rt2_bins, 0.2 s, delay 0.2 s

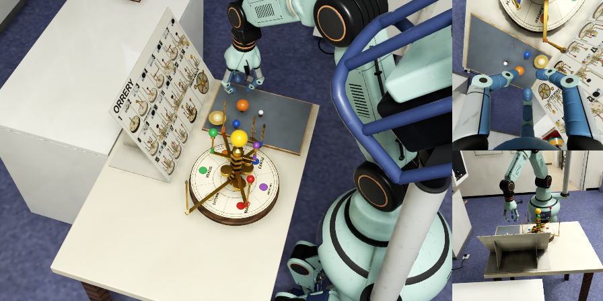R 406 -229 204, 0 1 -100, 100 4 0, 34, tips 0 -25 146, 22 12 146, -22 12 147. Base. Camera 113 698 1265, 19 -54 -82, -92 -38 4

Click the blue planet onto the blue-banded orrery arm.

0 128 128 95 128 128 128 194 128 128 128 128 128 128 128 128 128 128 128 128
